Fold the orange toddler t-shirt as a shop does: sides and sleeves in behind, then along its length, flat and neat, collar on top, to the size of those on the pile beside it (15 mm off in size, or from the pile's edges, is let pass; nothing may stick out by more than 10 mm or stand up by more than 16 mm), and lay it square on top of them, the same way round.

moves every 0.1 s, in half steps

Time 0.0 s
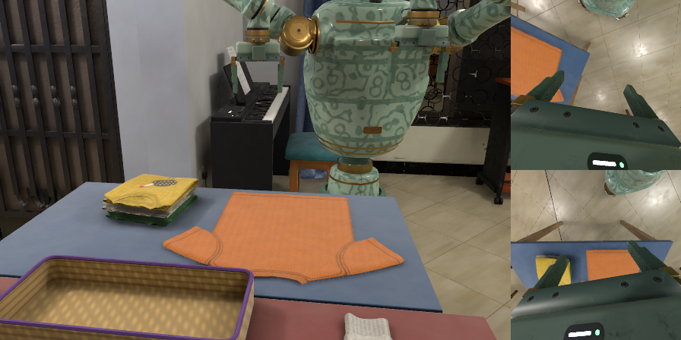C519 R503546549501600501600499507110e467467608 L597535518500600500600500507110e666483540

hold
B501499499
B504496498
R500500500 L500500500 B507492496
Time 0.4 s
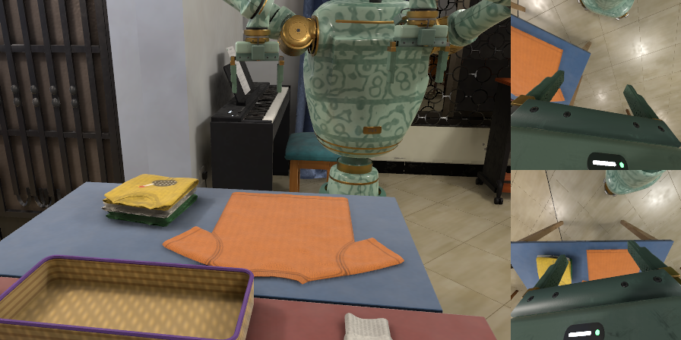C519 R502546549500600501600500507110e467467607 L596535517500600499600501507110e665483539

B511488493
B514484490
B517480488
B520477487
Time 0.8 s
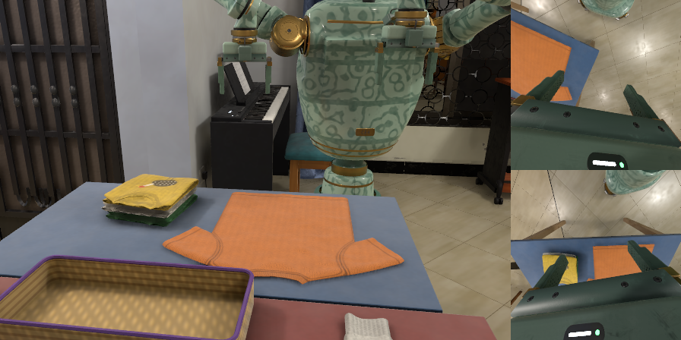C519 R492546545500600501600499504110e460467605 L586535510500600500600500504110e657483531

B523475485
B525472484
B527470483
B528468482
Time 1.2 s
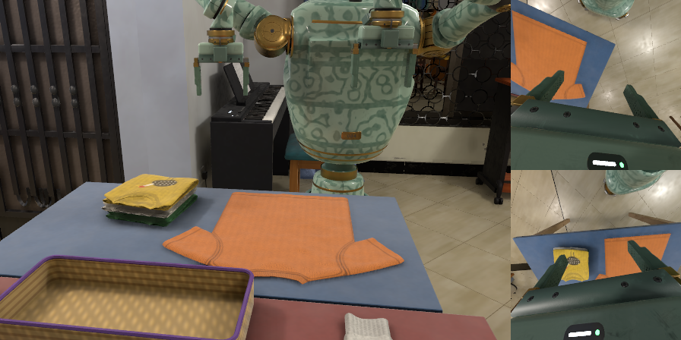C519 R477546538501600501600499499110e448467600 L569535499500600500600500499110e642483517

B528468481
B528468481
B529468481
B528468482
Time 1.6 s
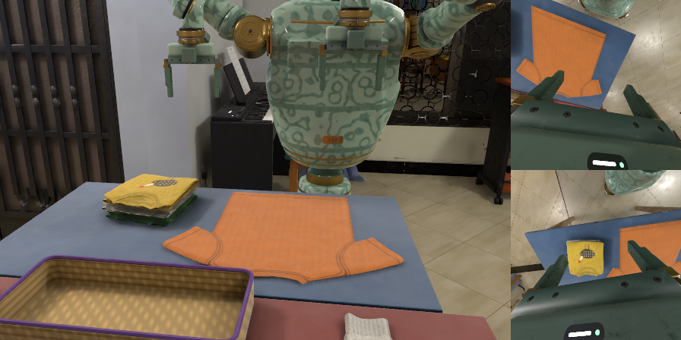C519 R459546532501600501600499494110e434467595 L549535487500600500600500493110e622483502

B527469482
B526470483
B524473484
B521476486
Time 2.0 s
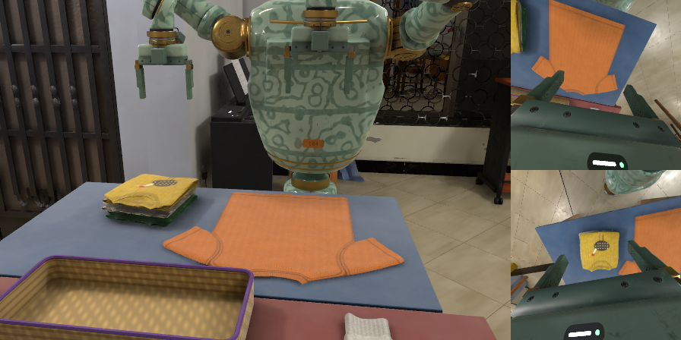C519 R445547527501600501599499489110e421467591 L532535479500600500599500489110e604483489

B519479488
B516482490
B513486492
B509490494
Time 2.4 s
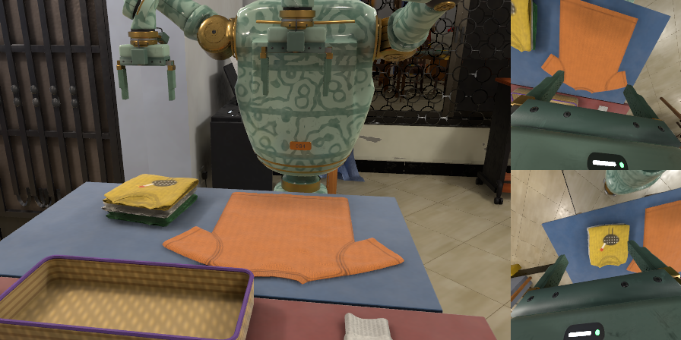C519 R434547524501600501599499486110e412467589 L520535474500600500599500486110e593483481

B505494496
hold
hold
L501498501
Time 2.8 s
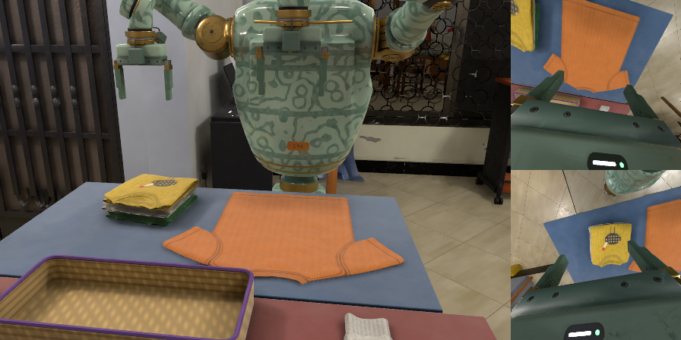C519 R432546524501600501599499485110e411467589 L518535473500600500599500485110e590483480

hold
hold
hold
hold
L513516493500496500495
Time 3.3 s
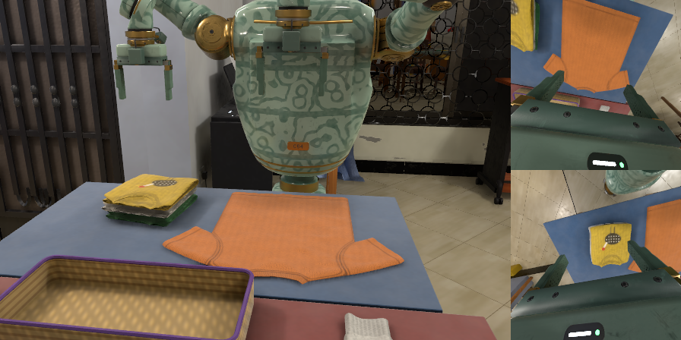C519 R432546524501600501599499485110e411467589 L518535473500600500599500485110e590483480

L526532484500492500488
L536542477500488500500
L539546475500486500492
L539552475500486500500
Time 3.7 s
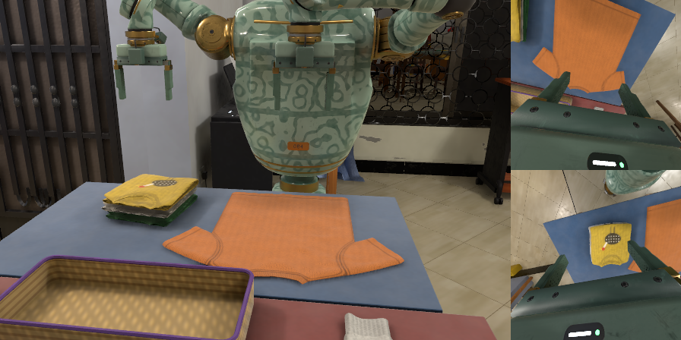C519 R432546524501600501599499485110e411467589 L525543468500600500600500493090e596488478

L542558472500484500491
L548560469500484500500
L552560468500484500490
L551564467500482500500
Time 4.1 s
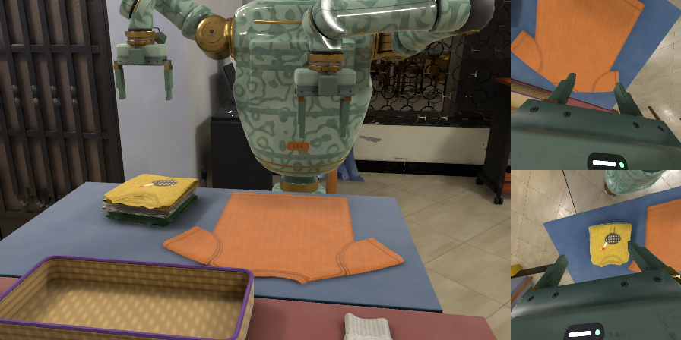C519 R432546524501600501599499485110e411467589 L533554463500600500600500503071e605496477

L551566467499482499490
L552566465499482499500
L552566465500482500491
L554566467500482500500
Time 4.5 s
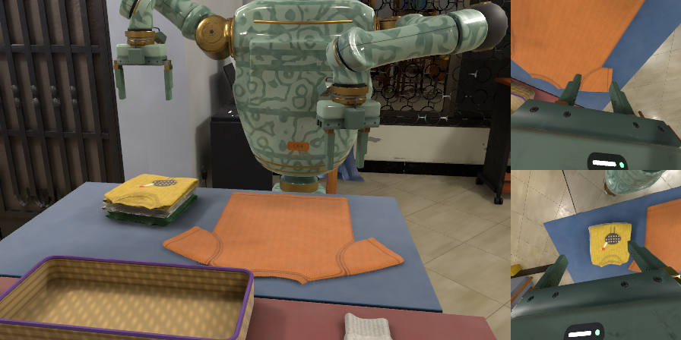C519 R432546524501600501599499485110e411467589 L545570454500600500598500518052e613504477

L551564467500482500492
L548560469500484500500
L544556471499484499493
L542552472497486500500
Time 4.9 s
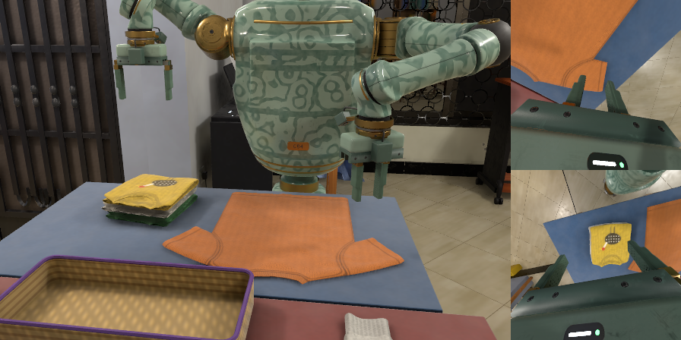C519 R432546524501600501599499485110e411467589 L556583447500600500595500531037e618511479

L538548476499488501495
L536544477500488500500
L531536480499488499500
L517522489
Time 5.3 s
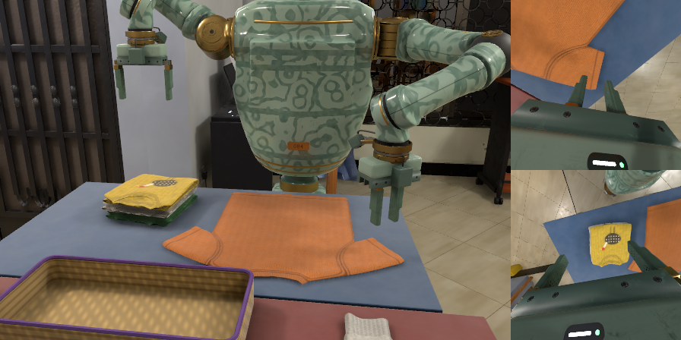C519 R432546524501600501599499485110e411467589 L563593442500600500592500539032e621517480

hold
L500500500500500500500
L500498500
hold
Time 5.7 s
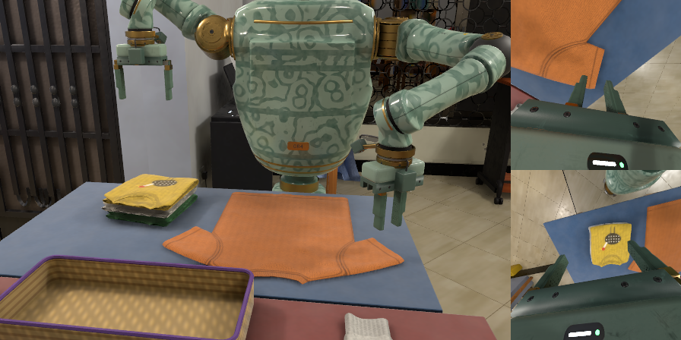C519 R432546524501600501599499485110e411467589 L564594442500600500592500540032e621517480

hold
hold
L500498503
hold
hold
L500498500
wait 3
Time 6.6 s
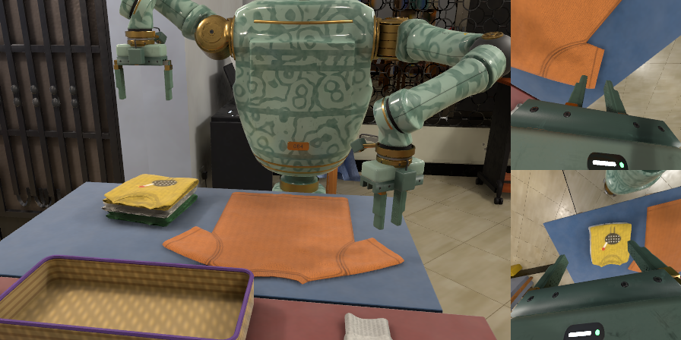C519 R432546524501600501599499485110e411467589 L564594442500600500592500540032e621517480

R503502500499502499500
R504506499497506494500e487520507
R506512497496510490500e478538509
R509518492495514486500e471552510
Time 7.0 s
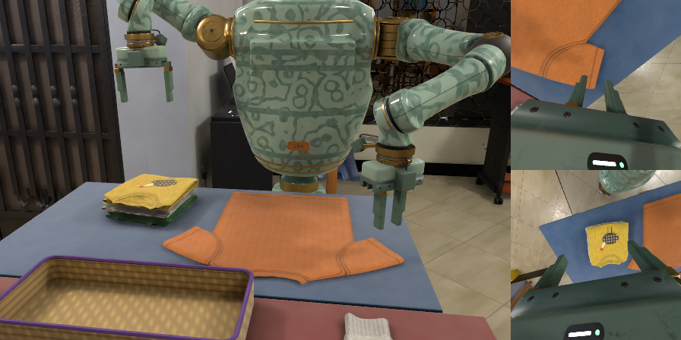C519 R433548524506600499598494480110e408471590 L564594442500600500592500540032e621517480

R516522488495516480500e467566506
R528526483494518476500e465580500
R538532479495516474500e462592491
R549534471498514472500e463600472
